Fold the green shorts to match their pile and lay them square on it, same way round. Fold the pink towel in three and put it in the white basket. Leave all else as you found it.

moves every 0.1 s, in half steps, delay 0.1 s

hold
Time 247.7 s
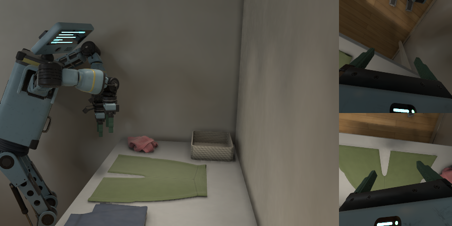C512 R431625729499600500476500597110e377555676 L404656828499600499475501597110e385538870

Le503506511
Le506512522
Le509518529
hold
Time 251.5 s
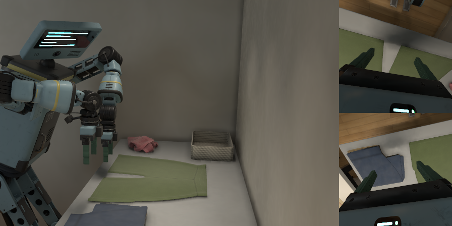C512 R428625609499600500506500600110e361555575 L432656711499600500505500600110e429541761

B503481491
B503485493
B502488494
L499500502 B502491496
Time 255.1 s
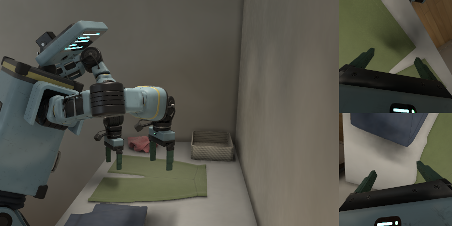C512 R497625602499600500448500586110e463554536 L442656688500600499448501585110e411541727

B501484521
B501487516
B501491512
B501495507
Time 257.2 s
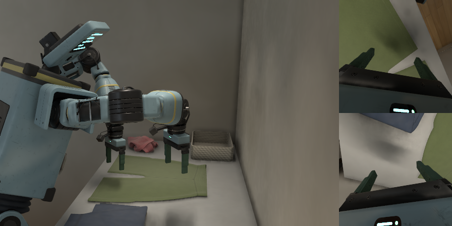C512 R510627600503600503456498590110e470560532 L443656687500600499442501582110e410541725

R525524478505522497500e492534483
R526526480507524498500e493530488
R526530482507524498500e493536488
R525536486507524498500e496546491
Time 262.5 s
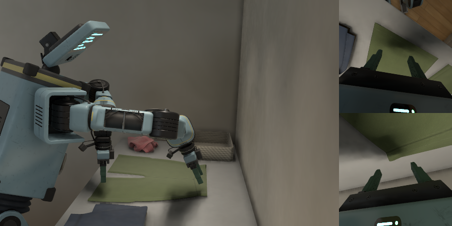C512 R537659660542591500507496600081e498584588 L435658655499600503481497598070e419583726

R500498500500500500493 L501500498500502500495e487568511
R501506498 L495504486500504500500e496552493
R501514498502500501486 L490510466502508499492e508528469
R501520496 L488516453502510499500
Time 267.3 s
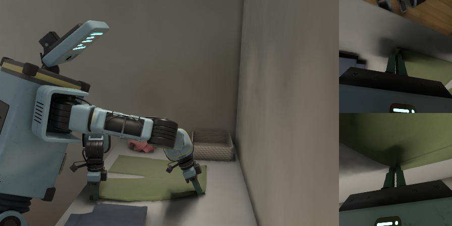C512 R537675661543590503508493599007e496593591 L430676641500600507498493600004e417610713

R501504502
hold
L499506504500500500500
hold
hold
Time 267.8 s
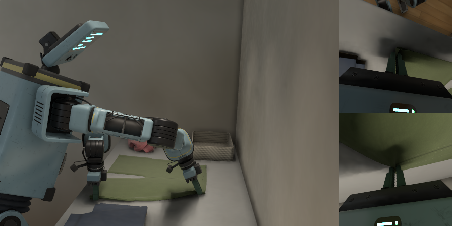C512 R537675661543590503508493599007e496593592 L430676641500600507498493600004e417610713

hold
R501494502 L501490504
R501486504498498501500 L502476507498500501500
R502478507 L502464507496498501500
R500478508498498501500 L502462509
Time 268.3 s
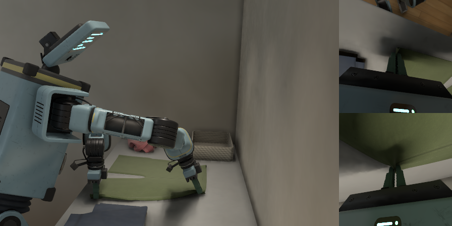C512 R537673662542591502507494600007e497591592 L430672643500600506498494600003e417608715

R500478508496498501500 L502462509498498501500
R500480508496498499500 L501462511498498501500
R502480509498498499500 L502462515496498499500
R499480510496496499500 L502462517496498499500e495490526
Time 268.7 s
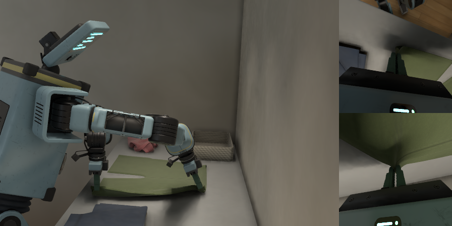C512 R537669663542591501505496600007e497589593 L431664645500600504497496600003e417604719

R501480513496496501500 L501462519496498501500
R499482512496496501500 L503462521496498501500
R500480515496496499500 L503462528496498501500
R500482516496496499500e502484517 L502462530
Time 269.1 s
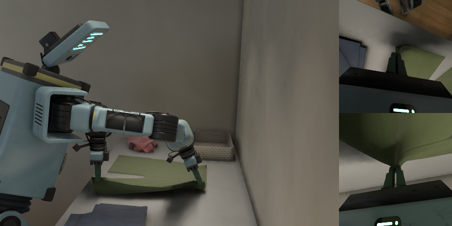C512 R537665666542591500502499600006e497587596 L431656649500600500495500600003e416601726

R502482517496496501500 L501462533498498499500
R502482517496496501500 L503462536496496499500
R501482521496496499500 L505462536496496501500
R500484523496496499500 L504462540496498501500
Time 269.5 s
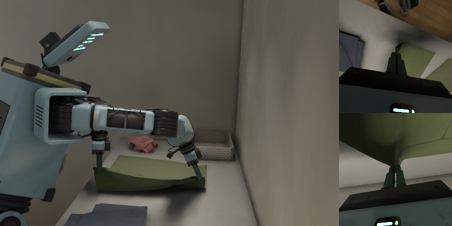C512 R537660670542591498499503600006e497585600 L432646658500600497493503600003e413597733

R500484523496496501500 L503460542496498501500
R501484521 L503464542
R500490515498498499500 L503478528498500499500
hold
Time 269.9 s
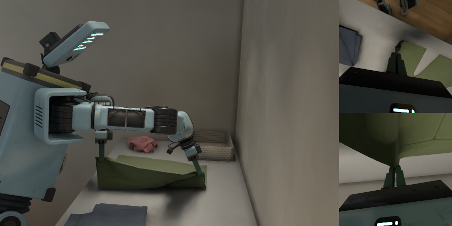C512 R538657674542591497497505600006e497584605 L433640666500600495492505600003e409594741

hold
L501500498
hold
hold
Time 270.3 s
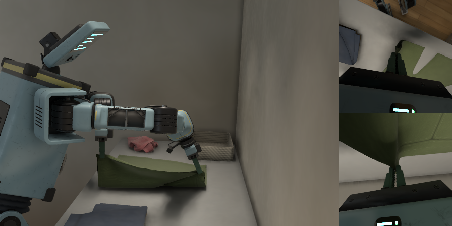C512 R538657675542591497497505600006e497584605 L433639666500600495492505600003e409594741

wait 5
B501501499
B502504498
B504508497
B506512495
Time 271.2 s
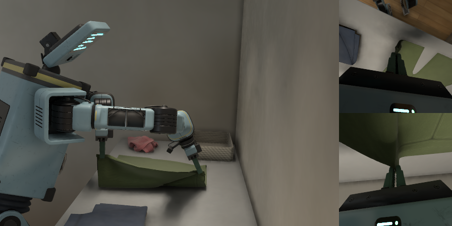C512 R538657675542591497497505600006e496584606 L433639667500600495493505600003e410594743

B508515493
B511519491
B513522490
B514525488
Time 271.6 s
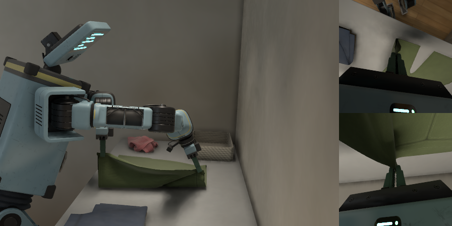C512 R538657680542591496500505600006e495584611 L433639674500600495495505600003e412594751

B515528487
B517531486
B518533485
B519535484
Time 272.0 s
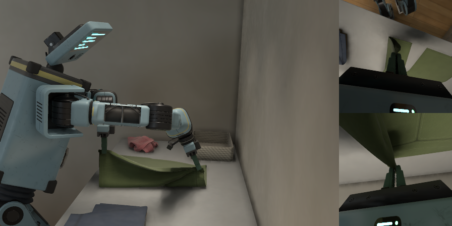C512 R538657688542591494504505600006e492584621 L433639686500600495499505600003e415594763

B521537483
B521537483
B522538482
B522538482
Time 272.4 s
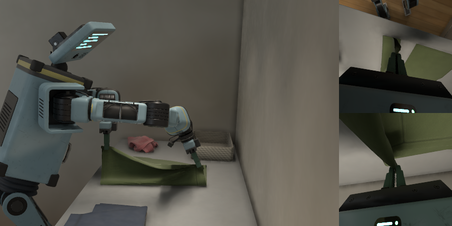C512 R538657697541591492509505599006e489584633 L433639701500600495504505600003e420594779

B522539482
B521539483
B521538483
B520536483
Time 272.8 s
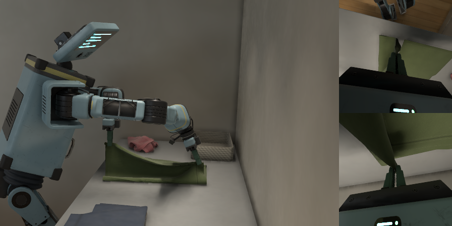C512 R540657707541591489514505599006e487584645 L435639717499600495510505599003e425594795

B520535484
B518533485
B517531486
B516528487
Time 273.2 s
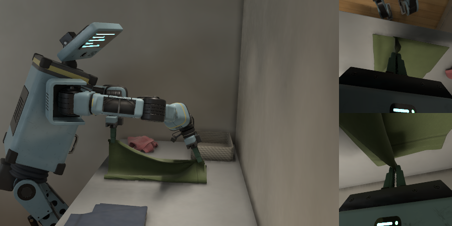C512 R541657716540591487519505598006e486584656 L437639730499600495514505599003e431594809

B515525488
B512522489
B510519491
B509516493
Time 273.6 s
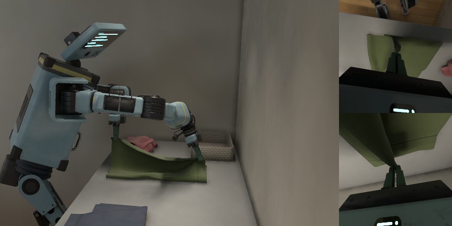C512 R543657721540591486522505597006e485584664 L439639739499600495517505598003e435594818

B507512495
B504508496
B502505498
hold
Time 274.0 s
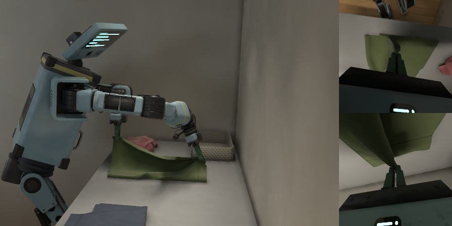C512 R543657723540591486523505597006e485584667 L440639743499600495519505598003e437594821

hold
hold
hold
hold
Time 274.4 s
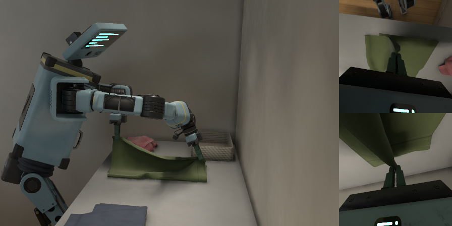C512 R543657723540591486523505597006e485584667 L440639742499600495518505598003e437594821

hold
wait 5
R499504510496498501500 L500510523496500501500
R501508519491496502500 L502522546489498501500
R500512525489496503500 L501528558487498503500
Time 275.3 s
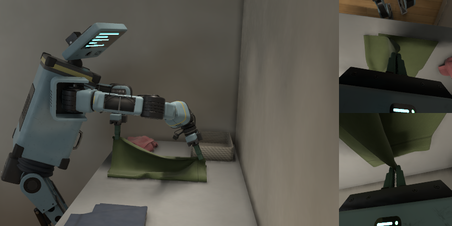C512 R543658725539590484521508597006e485585670 L440642747498600491518509598003e434596828

R500510525489498501500 L500526556487498503500
R501510521489496501500 L501526550487500503500
R501508519487496501500 L502526546489500501500
R501510519487496501500 L501526544489498501500
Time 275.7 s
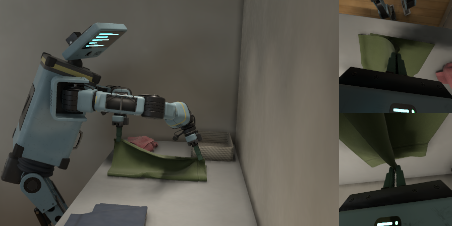C512 R543660730539589477519517597006e485586679 L440647758497598482517518597003e424601842

R501510521489496501500 L501526544487498503500
R501510519489496503500 L502526540487498503500
R500510516489496503500 L501526535489498503500
R500510515489496501500 L501526533489500501500
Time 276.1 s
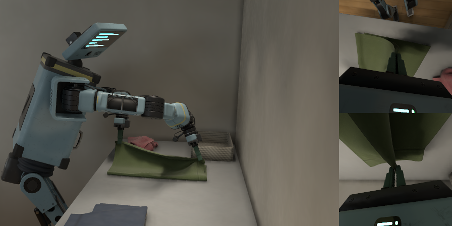C512 R543662734538588471515525595006e484588688 L440653767496596474515527595003e414605852

R500510515490498499500 L501526533489500501500
R500510516492498500500 L502524532489500501500
R500512515491496502500 L500526529489500503500
R503510513489496501500 L501526527489500501500
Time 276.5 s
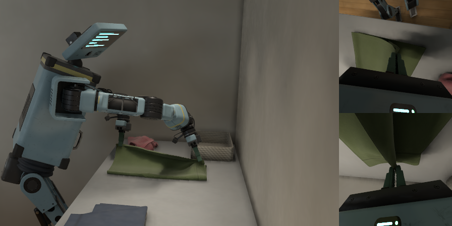C512 R543665737538586465513533594006e483591695 L440659774494593465515536592003e405607859

R501510513489496501500 L501526527489498501500
R501510513489498501500 L501524525489500501500
R501512513489498501500 L500524523489500501500
R501512513489496501500 L501526521489500501500
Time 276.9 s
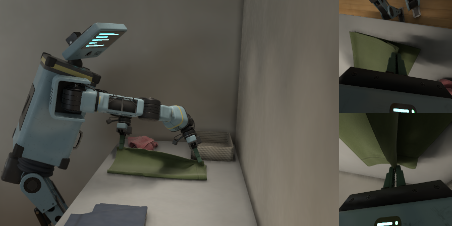C512 R543667740538583459511540591006e479594704 L441664779493591458515542590003e397609862

R501510511490496499500 L501526521489500503500
R502510509490496499500 L502526517489500503500
R500510508491498502500 L502524515491500502500
R500506506496498501500 L500514508494500500500
